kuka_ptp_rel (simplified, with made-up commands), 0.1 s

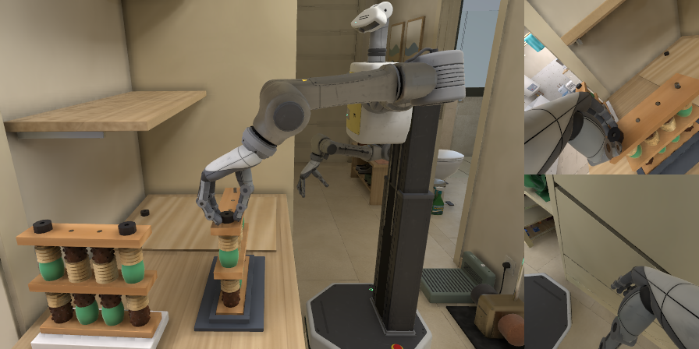R joints -34 17 -25 140 -3 -89 20, 223 -246 792, -38 0 -93, 93 2 -38, 104, tips 9 -10 133, 25 112 135, 7 113 135, -11 113 131. L joints 4 100 -11 82 112 -49 -19, 526 734 1115, 0 0 -100, -100 10 0, 21, tips 16 -33 134, 23 -72 136, 6 -69 135, -12 -64 131. Torso joints 805. Base. Camera 446 1361 1400, 2 -95 -31, -100 -2 -1

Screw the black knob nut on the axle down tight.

L: PTP_REL {A1 -0.54, A2 0.69, A3 -0.44, A4 0.83, A5 -0.68, A6 1.25, A7 2.37}
L: GRIP(21.6)
L: SET_middle({middle_x -0.2, middle_y -1.1, middle_z 0.3})
L: SET_ring({ring_x 0.0, ring_y -1.6, ring_z 0.0})
